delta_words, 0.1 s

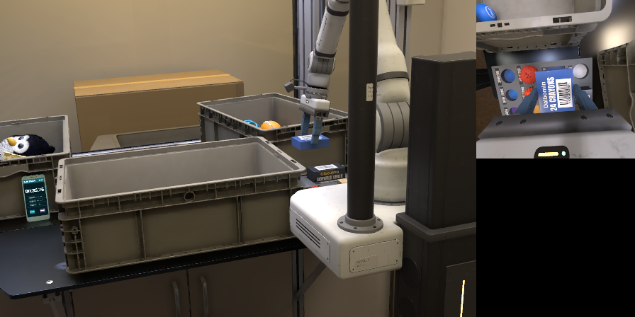R 195 428 1646, -17 98 -5, -29 0 96, 69. Base. Camera 626, -1 28 96, 100 5 0

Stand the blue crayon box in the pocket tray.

R right 3 down 57 away 3 tipaway 0 close 10 B500500500
